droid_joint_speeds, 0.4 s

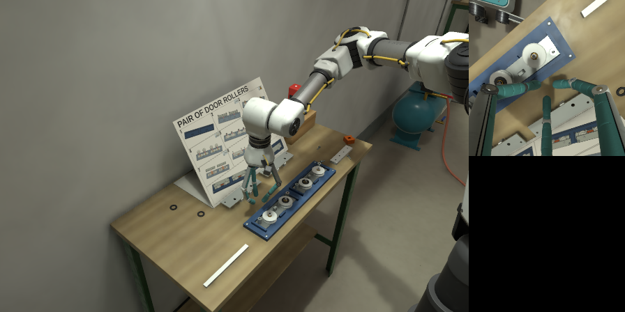R joints 61 70 -85 123 69 -77 70, 439 -336 58, 0 0 -100, 96 -27 0, 24, tips 0 -18 199, 16 9 199, -16 9 199. Torso joints 483. Base. Camera 480 452 801, 3 -80 -60, -100 -3 -1

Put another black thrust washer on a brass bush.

[0.15, -0.54, 0.03, -0.56, 0.10, -0.12, -0.64, 0.86, 0.000, 0.000, 0.000, 0.000, 0.000, 0.000, 0.000, 0.000, 0.000, 0.000, 0.000, 0.000, 0.000]
